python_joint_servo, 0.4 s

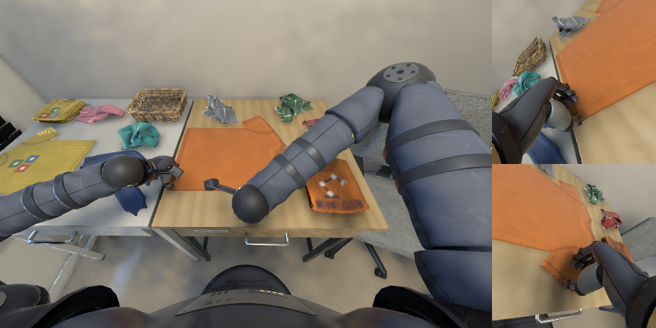R joints 100 8 -118 130 60 -94 149, 367 -34 834, 0 1 -100, 92 -38 0, 30, tips 15 24 124, 21 69 126, 4 69 125, -12 70 122, -28 72 109. L joints 43 68 -59 135 36 -74 66, 440 247 834, 0 0 -100, -100 0 0, 30, tips 15 -24 124, 21 -69 125, 4 -69 125, -12 -70 122, -28 -72 109. Torso joints 623. Base. Head 0 52. Camera 125 0 1328, 61 0 -79, 0 -100 0
right.servo_j([1.747, 0.136, -2.061, 2.277, 1.039, -1.646, 2.604])
right.gripper.move(0.030)
right.move_thumb(0.015, 0.024, 0.124)
right.move_index(0.021, 0.069, 0.126)
right.move_middle(0.004, 0.069, 0.125)
right.move_ring(-0.012, 0.070, 0.122)
right.move_little(-0.028, 0.072, 0.109)
left.servo_j([0.751, 1.192, -1.034, 2.348, 0.625, -1.297, 1.148])
left.gripper.move(0.030)
left.move_thumb(0.015, -0.024, 0.124)
left.move_index(0.021, -0.069, 0.125)
left.move_middle(0.004, -0.069, 0.125)
left.move_ring(-0.012, -0.070, 0.122)
left.move_little(-0.028, -0.072, 0.109)
torso.move(0.623)
base.move(0.000, 0.000, 0.000)
head.move(0.001, 0.909)

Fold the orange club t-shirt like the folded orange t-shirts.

right.servo_j([1.724, 0.128, -2.082, 2.265, 1.012, -1.642, 2.613])
right.move_thumb(0.015, 0.025, 0.125)
left.servo_j([0.727, 1.187, -1.046, 2.335, 0.592, -1.276, 1.154])
left.gripper.move(0.031)
head.move(-0.001, 0.908)
